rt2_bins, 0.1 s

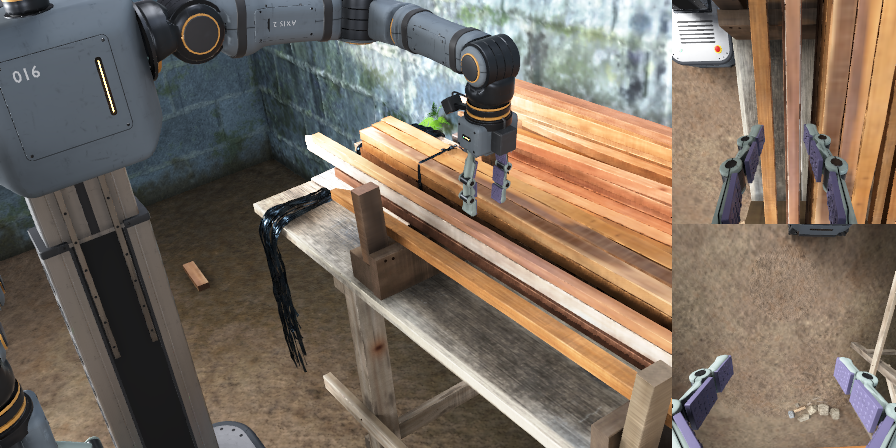R 641 -216 265, 0 0 -100, 0 100 0, 106. L 398 519 234, -11 -1 -99, 0 100 -1, 45. Camera 1232 -156 836, -78 38 -50, 51 85 -14

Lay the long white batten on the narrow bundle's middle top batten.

0 128 128 128 128 128 128 0 128 130 122 128 132 128 177
